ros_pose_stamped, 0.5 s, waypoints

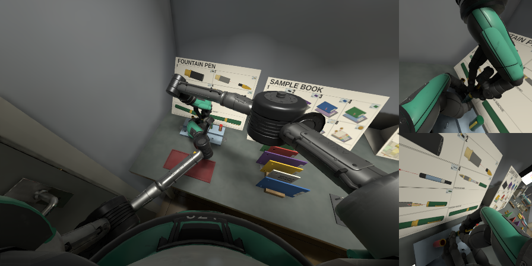R 557 -3 103, -3 -1 -100, 37 -93 0, 0, tips 14 39 124, 24 55 126, 6 51 125, -10 43 56, -22 42 51. L 555 -1 60, 77 -39 -50, -46 -89 0, 9, tips 15 -34 124, 24 -58 125, 6 -59 125, -10 -43 56, -22 -42 51. Base. Head 1 50. Camera 98 1 573, 60 1 -80, 2 -100 0
right_pose: {position: {x: 0.5572, y: -0.0026, z: 0.1030}, orientation: {x: 0.982, y: 0.187, z: -0.015, w: 0.002}}
right_gripper: {position: 0.0000}
right_thumb: {thumb_x: 0.0143, thumb_y: 0.0385, thumb_z: 0.1243}
right_index: {index_x: 0.0235, index_y: 0.0553, index_z: 0.1258}
right_middle: {middle_x: 0.0055, middle_y: 0.0514, middle_z: 0.1245}
right_ring: {ring_x: -0.0099, ring_y: 0.0430, ring_z: 0.0561}
right_little: {little_x: -0.0221, little_y: 0.0422, little_z: 0.0509}
left_pose: {position: {x: 0.5546, y: -0.0010, z: 0.0598}, orientation: {x: 0.841, y: -0.205, z: 0.486, w: 0.116}}
left_gripper: {position: 0.0093}
left_thumb: {thumb_x: 0.0149, thumb_y: -0.0342, thumb_z: 0.1245}
left_index: {index_x: 0.0240, index_y: -0.0580, index_z: 0.1250}
left_middle: {middle_x: 0.0064, middle_y: -0.0591, middle_z: 0.1252}
left_ring: {ring_x: -0.0097, ring_y: -0.0432, ring_z: 0.0556}
left_little: {little_x: -0.0218, little_y: -0.0415, little_z: 0.0509}
base: {forward: 0.0000, left: 0.0000, turn_left: 0.000}
head: {pan: 0.018, tilt: 0.874}

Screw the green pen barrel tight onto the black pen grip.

right_pose: {position: {x: 0.5571, y: -0.0031, z: 0.1054}, orientation: {x: 0.924, y: 0.381, z: -0.014, w: 0.005}}
right_thumb: {thumb_x: 0.0169, thumb_y: 0.0515, thumb_z: 0.1201}
right_index: {index_x: 0.0210, index_y: 0.0425, index_z: 0.1209}
right_middle: {middle_x: 0.0063, middle_y: 0.0509, middle_z: 0.1244}
right_ring: {ring_x: -0.0101, ring_y: 0.0428, ring_z: 0.0560}
right_little: {little_x: -0.0216, little_y: 0.0418, little_z: 0.0512}
left_pose: {position: {x: 0.5546, y: -0.0003, z: 0.0601}, orientation: {x: 0.841, y: -0.205, z: 0.487, w: 0.116}}
left_gripper: {position: 0.0144}
left_thumb: {thumb_x: 0.0147, thumb_y: -0.0314, thumb_z: 0.1250}
left_index: {index_x: 0.0242, index_y: -0.0615, index_z: 0.1253}
left_middle: {middle_x: 0.0066, middle_y: -0.0624, middle_z: 0.1254}
left_ring: {ring_x: -0.0098, ring_y: -0.0434, ring_z: 0.0554}
left_little: {little_x: -0.0211, little_y: -0.0407, little_z: 0.0518}
base: {forward: 0.0002, left: 0.0000, turn_left: 0.000}
head: {pan: 0.017, tilt: 0.874}
